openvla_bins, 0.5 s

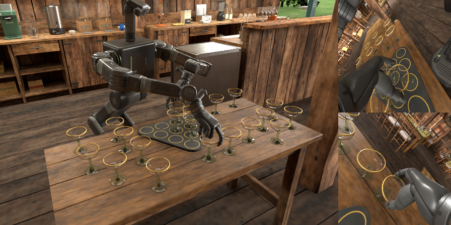R 178 116 1083, 3 90 43, 78 25 -57, 78, tips 15 3 125, 25 96 126, 6 95 126, -10 40 60, -21 40 55. L 40 -51 1386, 3 92 38, 80 -25 55, 96, tips 15 13 123, 24 -107 124, 6 -106 126, -10 -40 64, -21 -39 58. Base. Camera 1423, -2 -90 -43

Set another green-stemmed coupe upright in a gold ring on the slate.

106 101 121 130 115 124 167 128 128 128 128 128 128 128 128 128 128 129 127 127 128 126 163 101 136 132 99 116 254 128 128 128 128 129 128 128 128 128 128 127 128 128 128 129 128 128 128
